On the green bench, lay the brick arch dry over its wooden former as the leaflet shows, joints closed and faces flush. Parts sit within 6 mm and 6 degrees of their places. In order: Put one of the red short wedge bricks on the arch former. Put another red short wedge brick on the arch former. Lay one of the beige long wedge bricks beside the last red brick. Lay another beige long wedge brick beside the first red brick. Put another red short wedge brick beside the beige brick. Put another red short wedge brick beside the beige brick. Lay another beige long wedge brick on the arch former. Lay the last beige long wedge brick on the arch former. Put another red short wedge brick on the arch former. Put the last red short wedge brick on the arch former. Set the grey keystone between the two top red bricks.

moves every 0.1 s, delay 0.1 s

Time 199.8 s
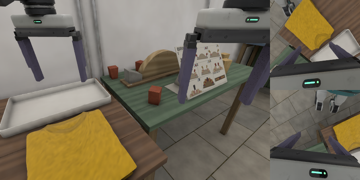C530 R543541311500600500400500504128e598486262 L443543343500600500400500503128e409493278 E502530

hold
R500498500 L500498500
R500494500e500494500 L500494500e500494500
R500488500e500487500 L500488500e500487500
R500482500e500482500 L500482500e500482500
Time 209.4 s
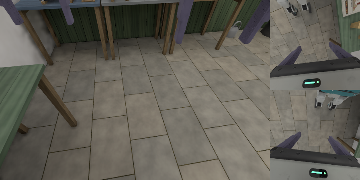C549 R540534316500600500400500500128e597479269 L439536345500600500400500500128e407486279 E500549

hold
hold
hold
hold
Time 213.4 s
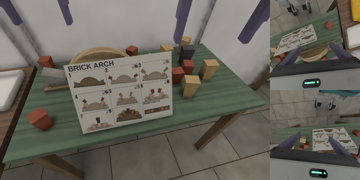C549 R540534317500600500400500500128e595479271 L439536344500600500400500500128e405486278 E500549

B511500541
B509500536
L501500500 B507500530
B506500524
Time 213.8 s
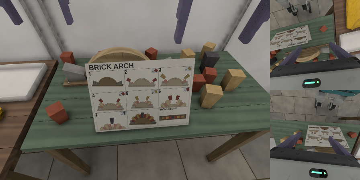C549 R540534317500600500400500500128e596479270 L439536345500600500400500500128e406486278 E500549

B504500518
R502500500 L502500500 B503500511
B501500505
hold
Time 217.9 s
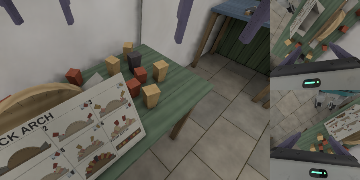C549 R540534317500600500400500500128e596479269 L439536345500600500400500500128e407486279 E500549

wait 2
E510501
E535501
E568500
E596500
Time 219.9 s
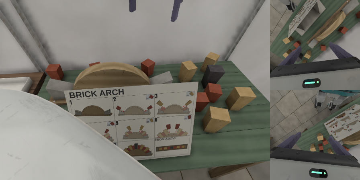C549 R582534278500600500418500557128e600479207 L511537361501600502412500548123e445487324 E535549

L476513514503481499468
L475513514503481499500
L474512515503481500500
L473513515503481500500
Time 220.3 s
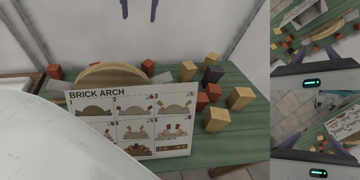C549 R582534278500600500418500557128e601479207 L500543368502600507402500521080e435489325 E535549

L471514515503481500500e478511502
L469514515503481500500e477512502
L466515516503482501500e477516503
L463516516503482501500e476517501
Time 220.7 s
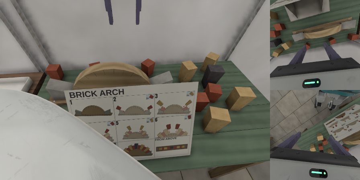C549 R582534278500600500418500557128e601479207 L487549374499599511400500492080e425495326 E535549

L459519515503481501500e474517499
L456521515503481502500e474521500
L455523514502481502500
L455525513502481502500
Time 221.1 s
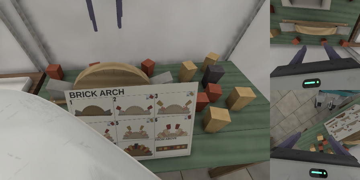C549 R582534278500600500418500557128e601479207 L469558381494599514407499464080e414503325 E535549

L456525513502481501500e478523497
L457526512502481501500e480524497
L456527511502481502500e483522497
L457528511502481502500e484522496
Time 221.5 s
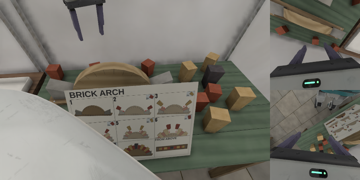C549 R582534278500600500418500558128e601479207 L450569387488598514421499439080e405513324 E535549

L457529510502481502500
L457529509502481502500
L458529508503482503500
L457530508503482504500
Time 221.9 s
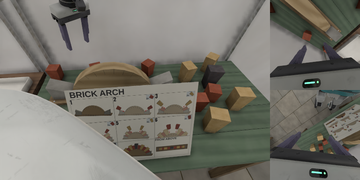C549 R582534278500600500418500557128e601479207 L431582391481597512442499418080e399521321 E535549

L457530508502481504500
L458529509502481503500e497515500
L457529509502481503500
L456529509502481504500
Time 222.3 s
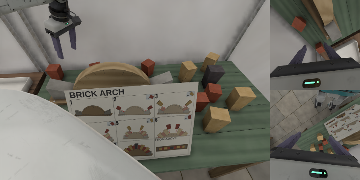C549 R582534278500600500418500558128e600479207 L412595394473596508468499405080e398527321 E535549

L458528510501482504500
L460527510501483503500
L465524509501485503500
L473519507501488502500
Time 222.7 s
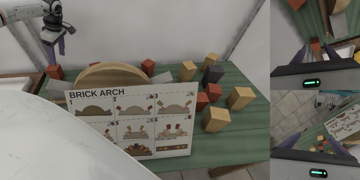C549 R582534278500600500418500557128e600479207 L394607398467594501495499400080e404529326 E535549

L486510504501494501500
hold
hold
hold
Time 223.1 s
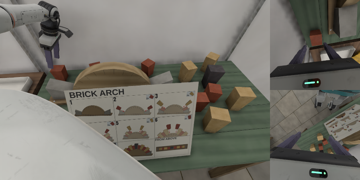C549 R582534278500600500418500557128e600479207 L388611400466594499503500400080e406530327 E535549

hold
L504486502
L507470504500500499500
L509461504500500494500
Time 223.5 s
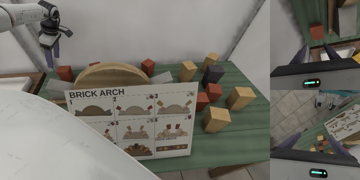C549 R582534278500600500418500557128e601479207 L390607400466594499503500400080e406529327 E535549

L508465502500500490500
L506496495500500489500
L504529489500500491500
L500541490500500495500
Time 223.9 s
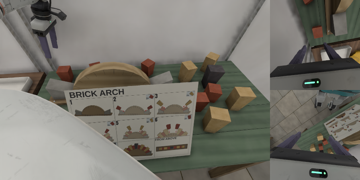C549 R582534278500600500418500557128e600479207 L393599400479598500503500400080e402528325 E535549

L498534494500500498500
L499519497
hold
hold
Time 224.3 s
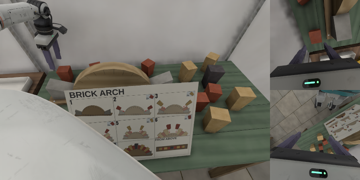C549 R582534278500600500418500557128e600479207 L392611397482598500503500400080e401531324 E535549

hold
L499485501
L499468501500499500500
L503455501500499499500
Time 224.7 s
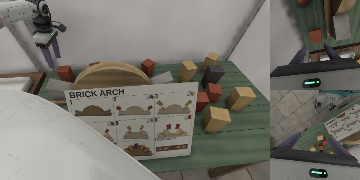C549 R582534278500600500418500557128e600479207 L392605398483598500503500400080e400530323 E535549

L510454500500498499500
L526472497
L538496495499498501500
L527524496499497501500
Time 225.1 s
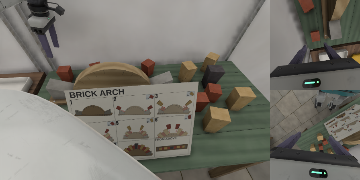C549 R582534278500600500418500558128e600479207 L402593397483599499506500400080e400527323 E535549

L509544497
L495545498500498499500
L490534500
L493517500
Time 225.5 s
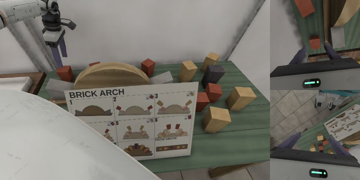C549 R582533278500600500418500557128e601479207 L403610396483599498509500400080e401531324 E535549

L498505500
hold
hold
L497513500500500501500
L495527500
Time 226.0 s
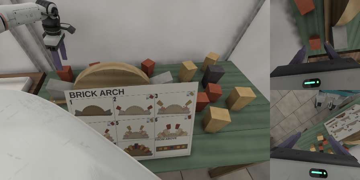C549 R582534278500600500418500557128e600479207 L402611396483599499509500400080e401532324 E535549

L494535500
L493536500
L494532500501501500500
L495525500501501500460
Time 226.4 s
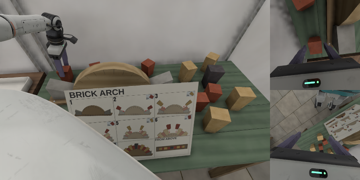C549 R582534278500600500418500557128e600479207 L399626396482598498509500400080e404536326 E535549

L498514500500500500460e505502502
L500506500500500500460
L500501500500500500460
L499501501500500500460
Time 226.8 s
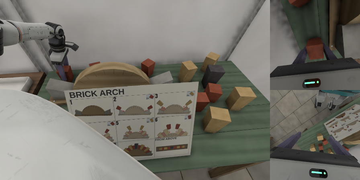C549 R582533278500600500418500558128e600479207 L398632396482598499508500400057e405537327 E535549

L499501501500500500490
L499499500500500500490
L499493500500500499490
L500484498500500498500
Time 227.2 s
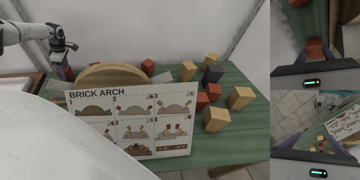C549 R582533278500600500418500558128e600479207 L398632396482598498508500400057e405537327 E535549

L501468494501500494500
L501454489501500489500
L500452484501500485500
L500456481501500482500
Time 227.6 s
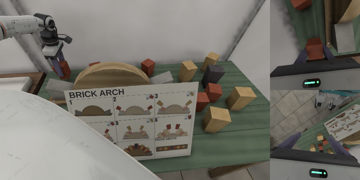C549 R582533278500600500418500557128e600479207 L398617392494600500508500400057e394533318 E535549

L500463480501500481500
L501468480500500481500
L502475480500500481500
L502481480501500481500
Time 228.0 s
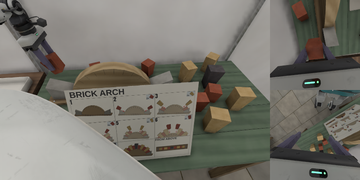C549 R582533278500600500418500557128e601479207 L398602384522597501508499400057e384535307 E535549

L503488481502500481500
L505493481502499481500
L509501480502499481500
L514509480502500481500e491513479
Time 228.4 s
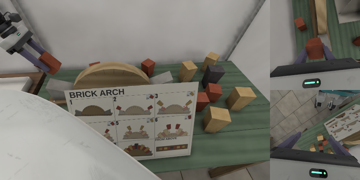C549 R582533278500600500418500557128e601479207 L400599375549587504509500400057e379538297 E535549

L519516480502500482500e493517481
L521519481502500482500
L520518484502500485500
L516516487501500489500
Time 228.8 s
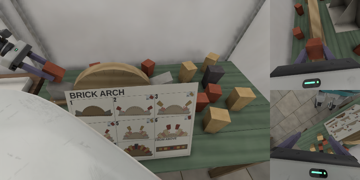C549 R582534278500600500418500557128e601480207 L408607367571570507509500400057e376546290 E535549

L509508493500500494500
hold
L500498500
hold
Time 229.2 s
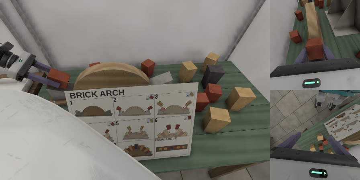C549 R582534278500600500418500557128e601480207 L411611364576565507509500400057e376547289 E535549

L501500499
L503505499
L506510500
L509512501
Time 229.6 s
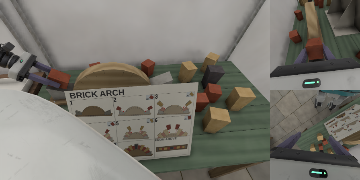C549 R582534278500600500418500558128e601480207 L412613364576565507509500400057e376548289 E535549

L509511500
L506507500
L504503500
L502501500
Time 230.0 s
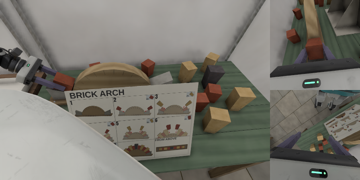C549 R582534278500600500418500557128e601480207 L416617365576565507509500400057e377548290 E535549

L502502500500500500523
L501501500
L500500500
L499500499
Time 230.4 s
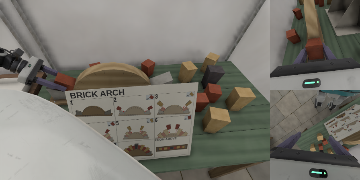C549 R582534278500600500418500557128e601480207 L416617365576565507509500400080e377548291 E535549

hold
hold
hold
L497498500
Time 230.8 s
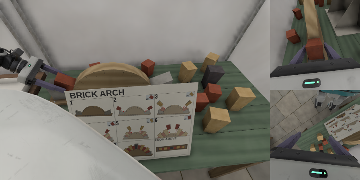C549 R582534278500600500418500557128e601480207 L416617365576565507509500400080e377548290 E535549

L494494499
L486486499
L480477499
L478466501499499501500
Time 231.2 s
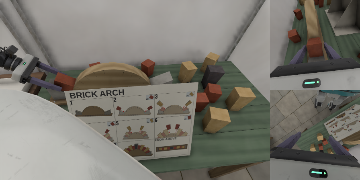C549 R582534278500600500418500557128e601480207 L410611364576565507509500400080e376547289 E535549

L481458503499498502500e497494495
L495454509500496502500e497495494
L509455514500494503500e497493496
L522462521499492505500e499491501
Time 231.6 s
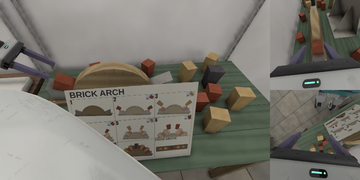C549 R582534278500600500418500558128e601479207 L407592368573568511515500401080e375543287 E535549

L531471527498490506500e502494508
L536479531498489506500
L538487532498487507500
L540495531498486507500
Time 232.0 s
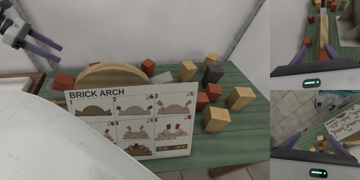C549 R582534278500600500418500557128e600479207 L422582381562575520531499405080e376539292 E535549

L541499530498486506500
L542504530497485506500
L541509530497485505500
L540514529498485504500
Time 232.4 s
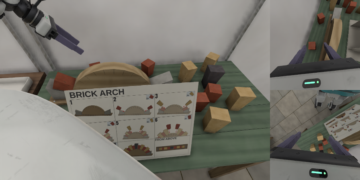C549 R582534278500600500418500557128e600479207 L440584394550582529551499414080e382535304 E535549

L538519528498486504500
L537523527498488504500
L534525526498490503500
L528522521498492502500
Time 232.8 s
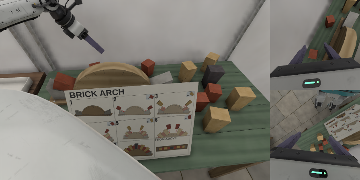C549 R582534278500600500418500557128e600479207 L457593406539585534566500425080e393533317 E535549

Re500500500 L520517515499494501500e521496519
L509510508500497501500
L502502503
hold
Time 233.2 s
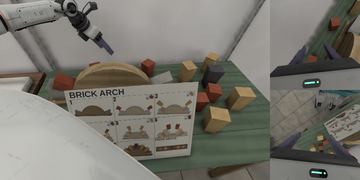C549 R582534278500600500418500557128e600479207 L462598410536586535570500428080e399531323 E535549

hold
hold
B499500494
B498500482
B496500469
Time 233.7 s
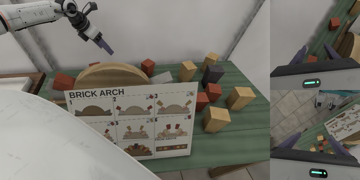C549 R582534278500600500418500557128e600479205 L462598410536586535570500428080e400531323 E535549

R501500499 L502500500 B494500457
B492500447
L501499500 B492501438
R500500499 L501499500 B491501431
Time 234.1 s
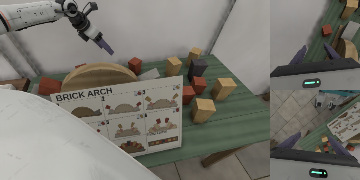C549 R582534278500600500418500558128e600479203 L463598410536586535569500428080e401531325 E535549

B490501427
R501500499 B490500425
L500500499500500500500 B490500425
B490501427
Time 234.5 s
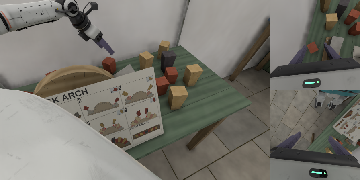C549 R582534278500600500418500558128e600480203 L463597410536586535569500428080e402531325 E535549

B491501432
B492501439
L499500500 B493500447
R500500501 B494500458
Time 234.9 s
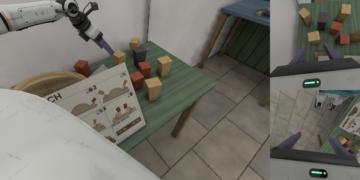C549 R582534278500600500418500557128e600480204 L463598410536587535569500428080e401531324 E535549

L499499500 B496500469
R499500501 L498500501 B498500482
B501500492
R499500501 L498501500 B510500493
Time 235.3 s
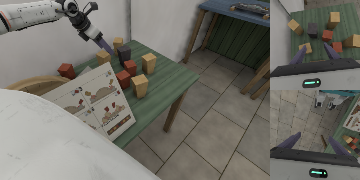C549 R582534278500600500418500557128e601480207 L463598410536586535569500428080e399531323 E535549

B524500485
B539499475
L504502502 B550498467
B557498462
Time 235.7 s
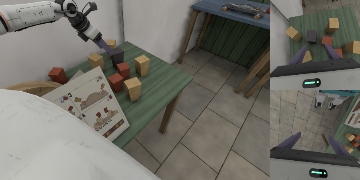C549 R582533278500600500418500557128e602479208 L463598410537586535569500428080e402532326 E535549

B558498461
L500500500 B554498464
R500500499 B546499469
B534499476
